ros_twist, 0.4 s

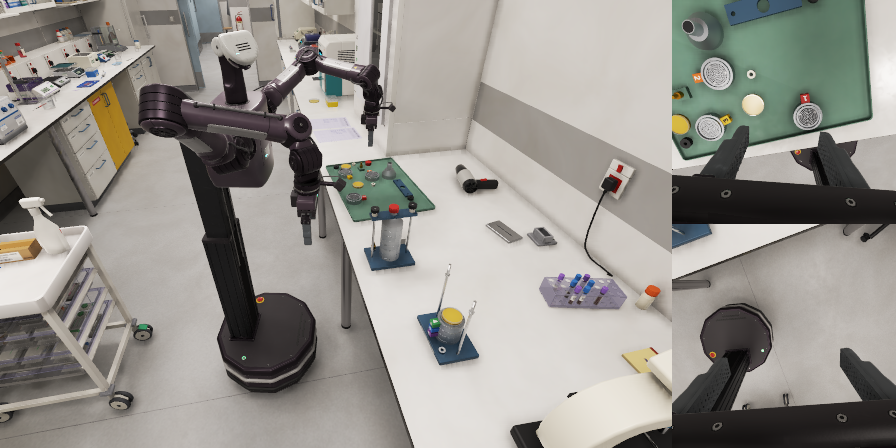R 322 -375 316, 0 0 -100, 0 -100 0, 110. L 521 327 283, 0 0 -100, -4 -100 0, 68. Base. Camera 432 -1154 901, -4 81 -59, 100 4 -1

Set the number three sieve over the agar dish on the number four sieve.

right_twist: {linear: {x: 0.001, y: 0.000, z: 0.000}, angular: {x: 0.00, y: 0.00, z: 0.00}}
right_gripper: {position: 0.110}
left_twist: {linear: {x: 0.001, y: 0.000, z: -0.001}, angular: {x: 0.00, y: 0.00, z: 0.00}}
left_gripper: {position: 0.068}
cmd_vel: {linear: {x: -0.065, y: 0.074}, angular: {z: 0.197}}
